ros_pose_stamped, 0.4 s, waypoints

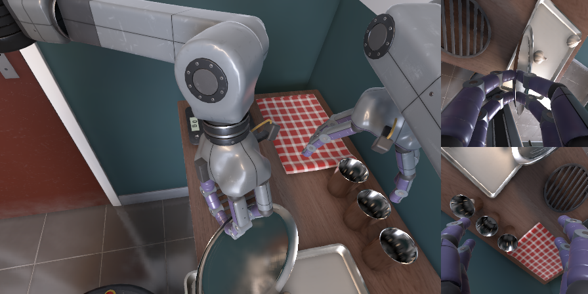R 654 -322 1073, 0 0 -100, 0 100 0, 151, tips 22 -87 176, 22 87 176, -22 87 176, -22 -87 176. L 434 -188 1057, -10 -27 -96, -32 -90 28, 0, tips 22 8 175, 22 -8 175, -22 -7 175, -22 8 175. Camera 251 -248 1478, 54 31 -78, 56 -83 6
right_pose: {position: {x: 0.6543, y: -0.3219, z: 1.0732}, orientation: {x: 0.000, y: -1.000, z: 0.000, w: 0.000}}
right_gripper: {position: 0.1513}
right_thumb: {thumb_x: 0.0221, thumb_y: -0.0874, thumb_z: 0.1760}
right_index: {index_x: 0.0221, index_y: 0.0872, index_z: 0.1761}
right_middle: {middle_x: -0.0221, middle_y: 0.0872, middle_z: 0.1761}
right_ring: {ring_x: -0.0221, ring_y: -0.0872, ring_z: 0.1761}
left_pose: {position: {x: 0.4337, y: -0.1881, z: 1.0568}, orientation: {x: 0.975, y: -0.170, z: -0.024, w: 0.140}}
left_gripper: {position: 0.0000}
left_thumb: {thumb_x: 0.0221, thumb_y: 0.0081, thumb_z: 0.1752}
left_index: {index_x: 0.0221, index_y: -0.0075, index_z: 0.1751}
left_middle: {middle_x: -0.0221, middle_y: -0.0074, middle_z: 0.1747}
left_ring: {ring_x: -0.0221, ring_y: 0.0080, ring_z: 0.1750}

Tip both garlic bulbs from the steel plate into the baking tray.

right_pose: {position: {x: 0.6544, y: -0.3206, z: 1.0735}, orientation: {x: 0.000, y: -1.000, z: 0.000, w: 0.000}}
left_pose: {position: {x: 0.4423, y: -0.1642, z: 1.0626}, orientation: {x: 0.975, y: -0.170, z: -0.025, w: 0.140}}
left_thumb: {thumb_x: 0.0228, thumb_y: -0.0231, thumb_z: 0.1546}
left_index: {index_x: 0.0221, index_y: 0.0278, index_z: 0.1557}
left_middle: {middle_x: -0.0221, middle_y: 0.0269, middle_z: 0.1545}
left_ring: {ring_x: -0.0221, ring_y: -0.0346, ring_z: 0.1423}
